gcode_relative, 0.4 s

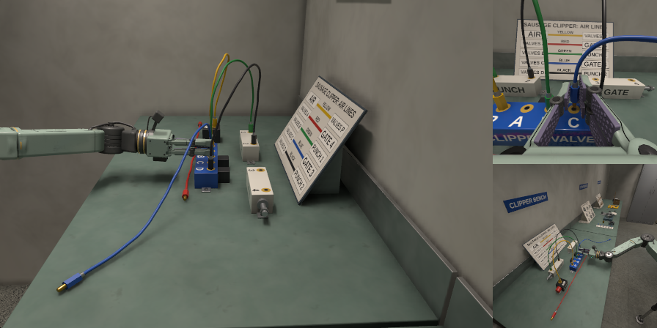R 912 -71 92, 100 -1 -8, -1 -100 2, 14. Base. Camera 934 -1074 452, 8 92 -38, 100 -8 2

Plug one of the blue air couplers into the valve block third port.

G91 G1 X-0.1 Y-0.1 Z-12.9 A0.0 B0.0 C0.0 S0.3
